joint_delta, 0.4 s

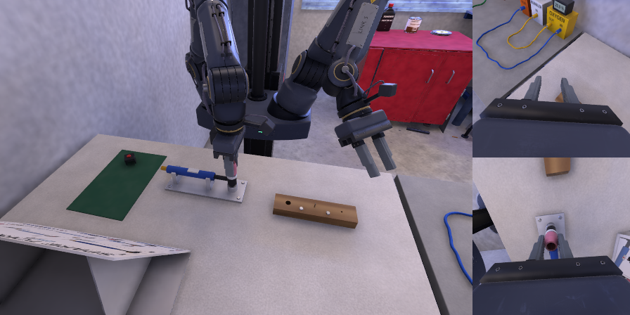R joints -45 52 -26 75 3 65 117, 506 25 93, -1 0 -100, 100 -3 -1, 26. L joints 8 14 6 122 -105 44 -65, 494 364 149, 61 50 -62, 64 -77 0, 40. Torso joints 502. Base. Camera 944 154 519, -73 -19 -65, -24 97 -2

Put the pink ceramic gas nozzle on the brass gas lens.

R438532383502606505920474 B500500500
